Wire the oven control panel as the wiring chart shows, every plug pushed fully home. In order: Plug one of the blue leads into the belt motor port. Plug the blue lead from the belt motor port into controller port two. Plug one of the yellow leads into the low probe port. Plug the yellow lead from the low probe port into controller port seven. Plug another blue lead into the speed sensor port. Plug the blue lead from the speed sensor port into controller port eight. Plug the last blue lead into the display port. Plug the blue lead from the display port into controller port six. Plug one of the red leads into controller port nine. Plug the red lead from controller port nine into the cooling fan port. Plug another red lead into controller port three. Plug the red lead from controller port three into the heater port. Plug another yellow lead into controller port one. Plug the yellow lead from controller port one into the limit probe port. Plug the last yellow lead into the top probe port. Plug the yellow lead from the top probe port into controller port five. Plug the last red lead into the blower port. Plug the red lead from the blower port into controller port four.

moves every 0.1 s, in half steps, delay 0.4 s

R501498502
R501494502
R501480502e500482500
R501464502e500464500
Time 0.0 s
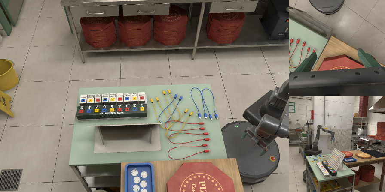C554 R638820396500600500561500421110e696729461

R501450502e501454502
R501448502e501456502
R501452502e501458502
R501458502e500460500
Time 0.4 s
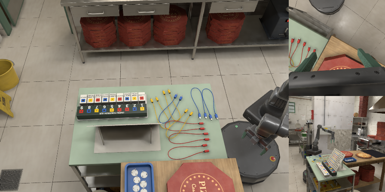C554 R638817396500600500561500421110e696728461

R501470502e498460497
R501486502e497474495
hold
hold
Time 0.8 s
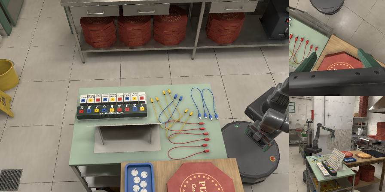C554 R638807396500600500561500421110e696719461

hold
hold
hold
B498497501
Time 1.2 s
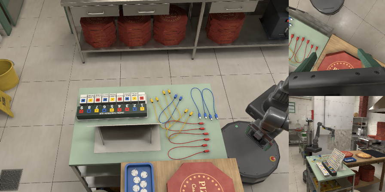C554 R638804396500600500561500421110e696713461

B495491504
B490484507
B486478510
B483472513
B480466515
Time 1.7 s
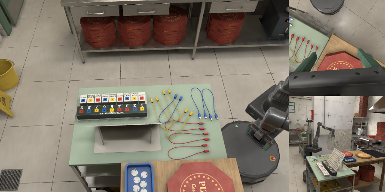C554 R638804396500600500562500421110e696713461

B477460517
B474455520
B471451522
B469447523
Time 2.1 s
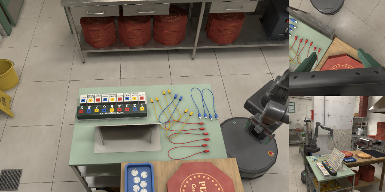C554 R640804406500600500564500423110e696713471

B468443525
R499498503 B466441526
B465439527
B464438528
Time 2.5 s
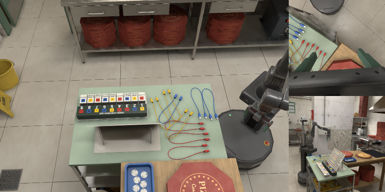C554 R642804424500600500569500427110e694713491

B464437528
B464437527
B464438527
B465439527
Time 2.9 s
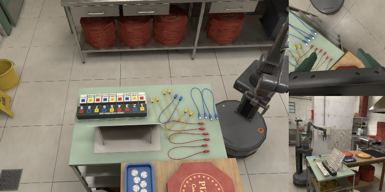C554 R643804447500600500574500433110e689713518

B466441526
B468445524
B470449523
B473453521
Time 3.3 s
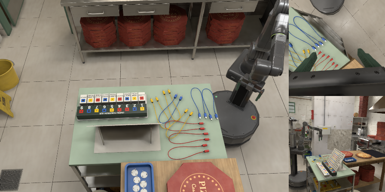C554 R642804472500600500579500439110e683713546

B475457519
B478462517
B481468514
B484474511
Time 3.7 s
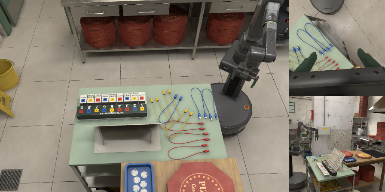C554 R640804493500600500584500445110e675713570

B488480509
B492487506
B496493503
B499497501
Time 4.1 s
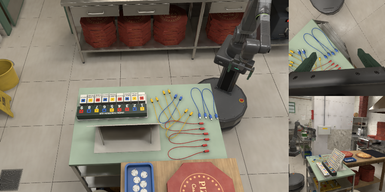C554 R637804507500600500586500449110e668713587

B502495502
B504490505
B505483507
B507478509
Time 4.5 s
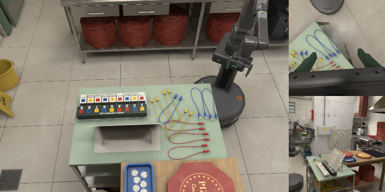C554 R636804511500600500587500451110e665713593

B508473511
B510468513
B512463515
B514458517
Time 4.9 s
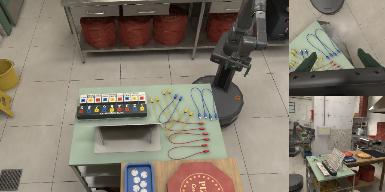C554 R633804511500600500588500452110e661713594

B515454519
B516450521
B517447523
B518443524
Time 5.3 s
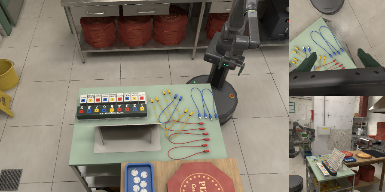C554 R624804513500600500590500456110e649713596

B520440525
B521437526
B521434527
B522432528
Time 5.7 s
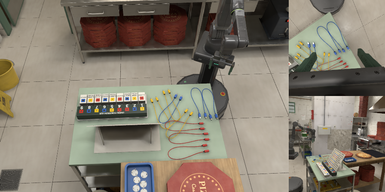C554 R609804514500600500592500461110e629713599

B523431529
B524430529
B524429530
B523429530
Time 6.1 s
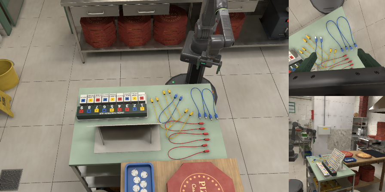C554 R590804515500600500595500469110e604713601

B523429530
B523429529
B523430529
B523432528
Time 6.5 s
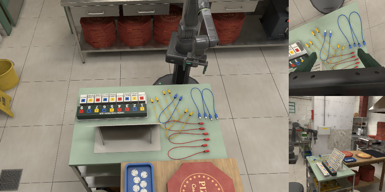C554 R569804513500600500597500477110e576713600

B522434528
B521435527
B521438526
B520441525
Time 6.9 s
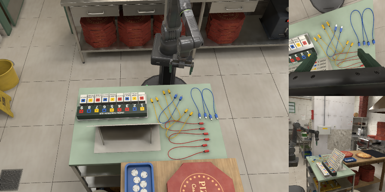C554 R548804510500600500599500486110e548713597

B518444523
B517447522
B516452520
B514456518
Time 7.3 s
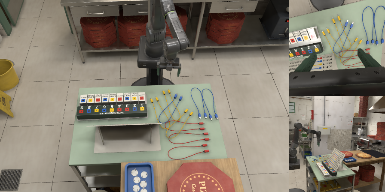C554 R530804505500600500600500494110e522713592

B512460516
B511465515
B510470513
B508475510
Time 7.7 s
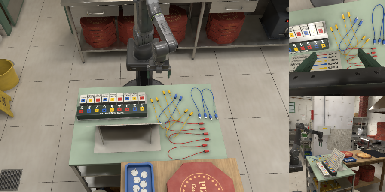C554 R515804500500600500600500500110e501713586

B506480508
B504486506
B503491504
hold
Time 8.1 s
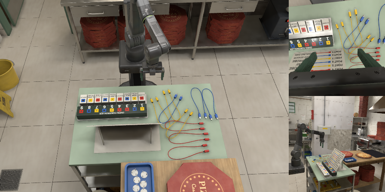C554 R506804497500600500600500505110e488713582

hold
hold
hold
hold
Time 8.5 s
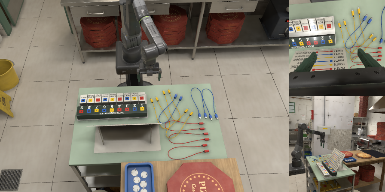C554 R503804495500600500600500506110e482713580

R503516505505498502460
R509534511511498503460
R514550517522500502460
R518560524533504497460
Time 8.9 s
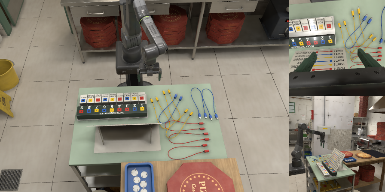C554 R503804495500600500600500506110e482713579

R527570531543506494460
R539578536548508491460
R553582546550512488460
R566582552552518487478
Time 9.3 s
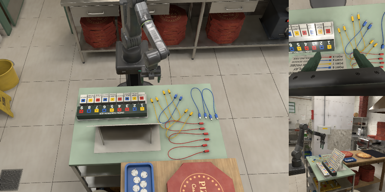C554 R505812498499599512600500507076e484715574

R581580558549524486500
R590578557546528488500
R591576552539532492500
R588574542535534496500
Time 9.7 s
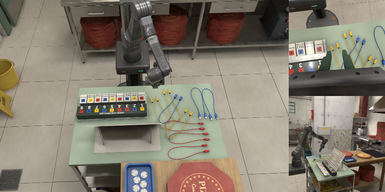C554 R515829506508589546600492497025e492723557

R580572528528534500500
R568570514522532502500
R549568505514524504500
R531564498509514504500
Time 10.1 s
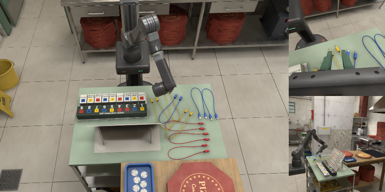C554 R534846517526569568596489473025e502735541

R517554497506506503500
R506542499505500502500
R501522502503500501500
R499508503
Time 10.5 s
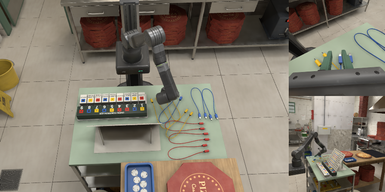C554 R547862519539559571589497454025e510748530

hold
R498498501
hold
hold
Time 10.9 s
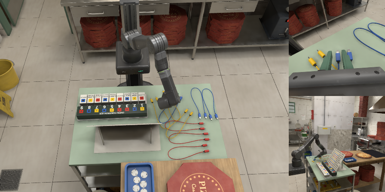C554 R549869519539557573588500453025e513756525

R497496502
hold
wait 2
R501510506
R504524511
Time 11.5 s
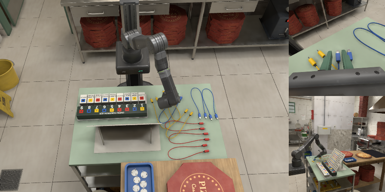C554 R549869519539557572588500453025e513756525

R505532513500498500500
R503534510
R501532506
R499528503
R498518501
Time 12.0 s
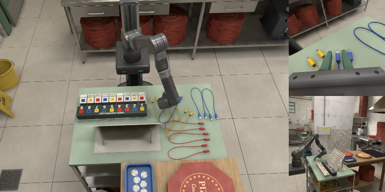C554 R550872520539557573588500453025e514758525

R498512501
hold
hold
R498498501498500501475
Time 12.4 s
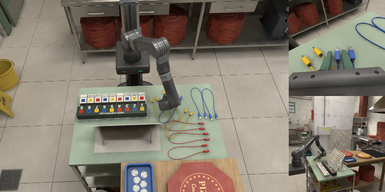C554 R551879521538557573589500454025e517763522

hold
hold
hold
hold
